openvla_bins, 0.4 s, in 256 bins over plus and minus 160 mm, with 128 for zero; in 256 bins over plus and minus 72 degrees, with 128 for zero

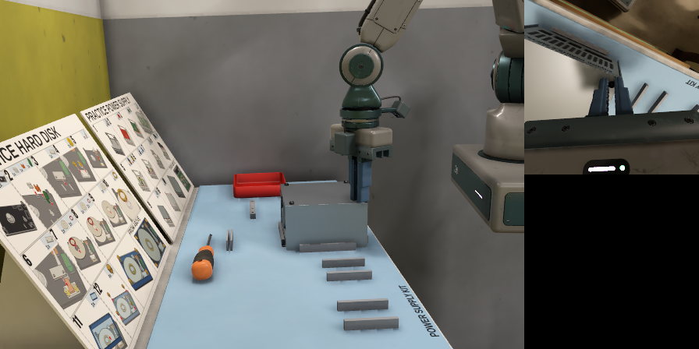R 172 35 924, 3 97 23, 51 18 -84, 8. Base. Camera 369, -3 -97 -24

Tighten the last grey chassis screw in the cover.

128 128 128 130 161 136 53 128 128 128
